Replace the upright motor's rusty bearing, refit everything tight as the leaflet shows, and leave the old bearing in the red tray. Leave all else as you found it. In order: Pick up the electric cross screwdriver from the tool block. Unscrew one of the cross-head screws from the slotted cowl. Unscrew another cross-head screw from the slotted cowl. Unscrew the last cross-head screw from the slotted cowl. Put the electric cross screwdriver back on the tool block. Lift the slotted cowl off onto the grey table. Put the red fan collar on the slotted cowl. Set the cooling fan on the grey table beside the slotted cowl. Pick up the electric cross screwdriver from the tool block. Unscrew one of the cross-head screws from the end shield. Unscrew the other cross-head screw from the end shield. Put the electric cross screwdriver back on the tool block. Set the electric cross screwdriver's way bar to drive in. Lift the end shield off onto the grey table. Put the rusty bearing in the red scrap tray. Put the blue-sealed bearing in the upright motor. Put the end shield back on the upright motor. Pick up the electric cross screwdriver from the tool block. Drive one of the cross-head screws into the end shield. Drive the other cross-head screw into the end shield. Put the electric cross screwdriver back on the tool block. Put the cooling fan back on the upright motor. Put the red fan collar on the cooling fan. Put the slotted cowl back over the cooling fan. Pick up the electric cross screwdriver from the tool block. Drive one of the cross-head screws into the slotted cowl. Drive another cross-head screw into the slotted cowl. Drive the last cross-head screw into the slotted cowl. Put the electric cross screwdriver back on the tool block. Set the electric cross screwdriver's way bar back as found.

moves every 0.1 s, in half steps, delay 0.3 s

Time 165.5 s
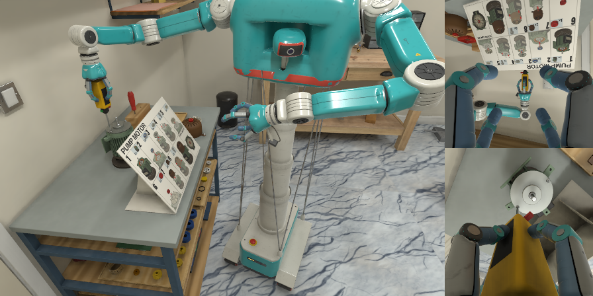C534 R378599480500600499595500469035t500476621i523500621m500525622r474500622e418554540 L502603427420542542494564423070t500542623i542500623m500459623r458500623e615564399

Ri466503478r537503477
R501512504i466503478r537503477
R501512504i466503478r537503477
Ri467503478r537503477
Ri467503478r537503477
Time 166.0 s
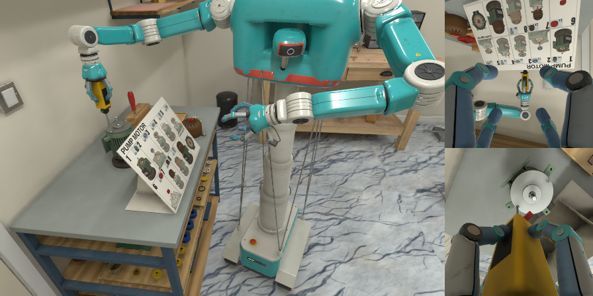C534 R378599480500600499595500470035t500476621i523500621m500525622r474500622e418554540 L502603427420542542494564423070t500542623i542500623m500459623r458500623e615564399

Ri467503479r537503477
Ri467503479r537503477
Ri467503479r537503477
R500510506502504499500i467503479m499464476r537503477
R500504506502498499500i467503479r537503477
R500498506501494497500i467503479m499464476r537503477
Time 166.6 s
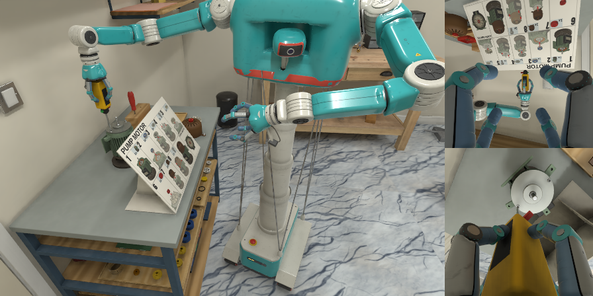C534 R378599480500600499596500472035t500476621i523500621m500525622r474500622e418554540 L502603427420542542494564423070t500542623i542500623m500459623r458500623e615564399

R500496506499492498500i467503479m499464476r537503477
R501492504500492500500i467503479m499464476r537503477
R503480503500494500500i467503479m499464476r537503477
R505470502500498500500i467503478m499464475r537503476
R515466507500502500500i467503478r537503476
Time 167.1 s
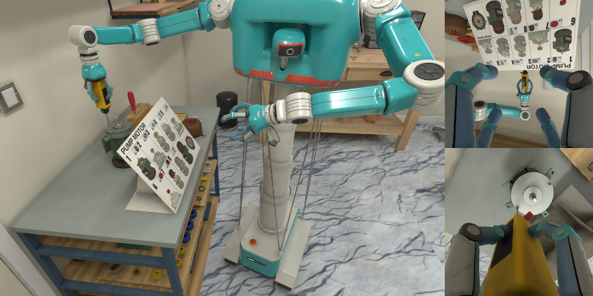C534 R378598480500600499598500478035t500476621i523500621m500525622r474500622e418554540 L502603427420542542494564423070t500542623i542500623m500459623r458500623e615564399

R532472516500504500500i467503478m499464475r537503476
R552480530500506500500i467503478m499464475r537503476
R559486542500508500500i467503478m499464475r537503476
R544490556500508500500i467503478m499464475r537503476
R520494565499508498500i467503478m499464475r537503476
